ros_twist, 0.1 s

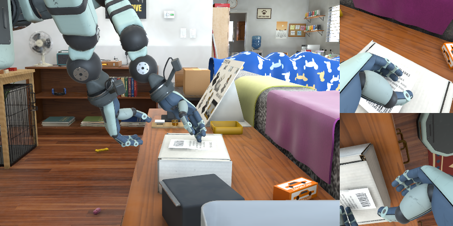R 467 -39 829, 82 46 -34, -39 3 -92, 43, tips 13 12 104, 17 68 106, 3 67 105, -11 68 103. L 595 -15 819, 35 -61 -71, -60 -73 34, 30, tips 13 -18 104, 18 -60 105, 4 -60 105, -10 -84 102. Base. Camera 521 -810 1018, 1 98 -19, 100 -1 0

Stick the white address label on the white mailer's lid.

right_twist: {linear: {x: -0.104, y: -0.160, z: 0.060}, angular: {x: 0.00, y: 0.00, z: 0.00}}
right_gripper: {position: 0.050}
right_thumb: {thumb_x: 0.000, thumb_y: 0.000, thumb_z: 0.000}
right_index: {index_x: 0.000, index_y: 0.000, index_z: 0.000}
right_middle: {middle_x: 0.000, middle_y: 0.000, middle_z: 0.000}
right_ring: {ring_x: 0.000, ring_y: 0.000, ring_z: 0.000}
left_twist: {linear: {x: 0.000, y: 0.000, z: 0.000}, angular: {x: 0.00, y: 0.00, z: 0.00}}
left_gripper: {position: 0.029}
left_thumb: {thumb_x: 0.000, thumb_y: 0.000, thumb_z: 0.000}
left_index: {index_x: 0.000, index_y: 0.000, index_z: 0.000}
left_middle: {middle_x: 0.000, middle_y: 0.000, middle_z: 0.000}
left_ring: {ring_x: -0.005, ring_y: 0.033, ring_z: -0.002}
cmd_vel: {linear: {x: 0.000, y: 0.000}, angular: {z: 0.00}}
